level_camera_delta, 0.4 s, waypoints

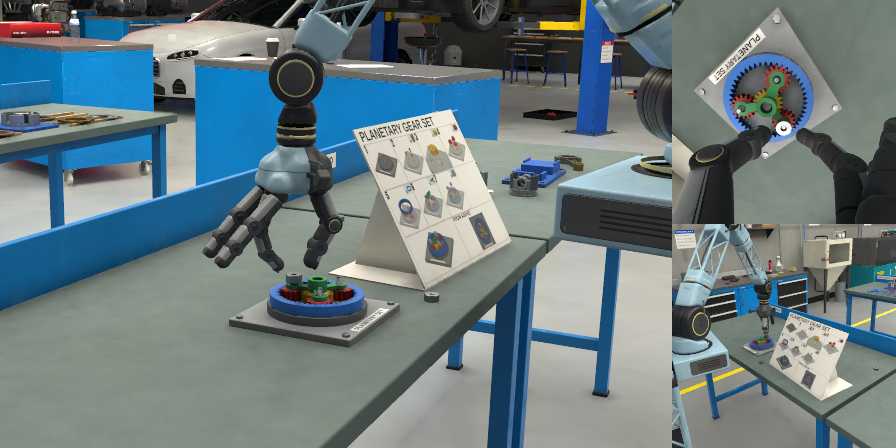R -55 396 1500, 0 100 0, -91 0 -41, 33, tips 0 -29 176, 30 125 157, 0 27 178, -30 124 157. Camera 1351, 1 22 97, 100 -3 0

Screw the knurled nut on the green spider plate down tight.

R498501498500410500488t500507500i500499500m500493500r500500500
